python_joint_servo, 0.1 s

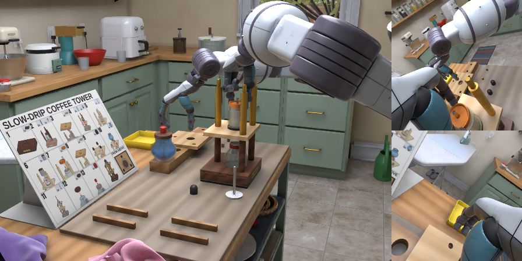R joints 129 20 -86 74 66 -74 51, 943 30 105, -7 -1 -100, 99 10 -7, 77, tips 21 9 153, 33 107 155, 9 107 155. L joints -6 122 63 122 98 -57 33, 654 164 257, 1 0 -100, -86 52 -1, 29, tips 21 -23 153, 22 -91 155, 8 -54 85. Torso joints 275. Base. Camera 158 1355 559, 45 -84 -30, -88 -47 0
right.servo_j([2.259, 0.342, -1.499, 1.290, 1.154, -1.294, 0.887])
right.gripper.move(0.077)
right.move_thumb(0.021, 0.009, 0.153)
right.move_index(0.033, 0.107, 0.155)
right.move_middle(0.009, 0.107, 0.155)
left.servo_j([-0.104, 2.132, 1.094, 2.123, 1.718, -0.998, 0.567])
left.gripper.move(0.029)
left.move_thumb(0.021, -0.023, 0.153)
left.move_index(0.022, -0.091, 0.155)
left.move_middle(0.008, -0.054, 0.085)
torso.move(0.275)
base.move(0.000, 0.000, 0.000)

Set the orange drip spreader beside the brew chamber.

right.move_index(0.033, 0.106, 0.155)
left.gripper.move(0.015)
left.move_thumb(0.022, -0.033, 0.152)
left.move_index(0.023, -0.082, 0.154)
left.move_middle(0.009, -0.054, 0.082)
